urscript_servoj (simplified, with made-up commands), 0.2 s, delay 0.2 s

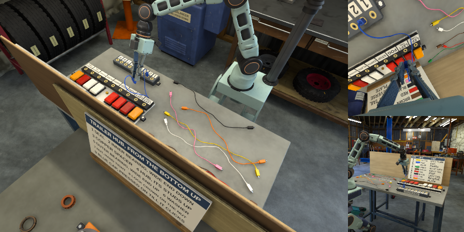R joints 53 21 -5 91 32 59 -59, 434 -405 156, 47 4 -88, 19 97 15, 11. Torso joints 251. Base. Camera 941 139 836, -50 -31 -81, -56 83 3
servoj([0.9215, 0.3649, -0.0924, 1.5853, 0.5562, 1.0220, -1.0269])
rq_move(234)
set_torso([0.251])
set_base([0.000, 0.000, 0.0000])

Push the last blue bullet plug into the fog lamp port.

servoj([1.0742, 0.4450, 0.0183, 1.6804, 0.8025, 0.8167, -1.5147])
rq_move(255)
